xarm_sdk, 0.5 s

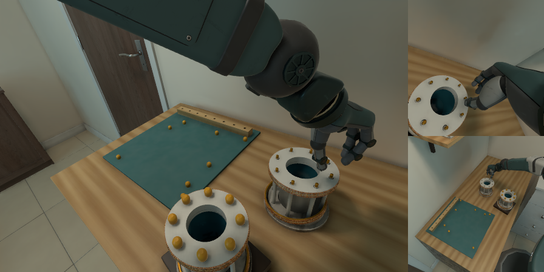R 723 -266 163, 9 -3 -99, 91 -40 10, 28, tips 15 23 126, 21 73 127, 4 58 120. Base. Camera 403 -362 425, 44 70 -57, 79 -61 -13
arm.set_servo_cartesian([723.3, -265.8, 162.6, 174.3, -0.4, 66.5])
arm.set_gripper_position(247)
arm.move_thumb(14.8, 22.8, 125.6)
arm.move_index(20.9, 73.2, 127.2)
arm.move_middle(4.2, 58.2, 120.2)
base.move(0.0, 0.0, 0.0)

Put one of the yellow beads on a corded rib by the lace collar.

arm.set_servo_cartesian([723.3, -265.8, 162.5, 174.3, -0.4, 66.4])
arm.set_gripper_position(631)
arm.move_thumb(15.5, -12.5, 122.7)
arm.move_index(15.9, 105.2, 124.2)
arm.move_middle(6.0, 41.7, 76.8)
base.move(0.1, 0.0, 0.0)
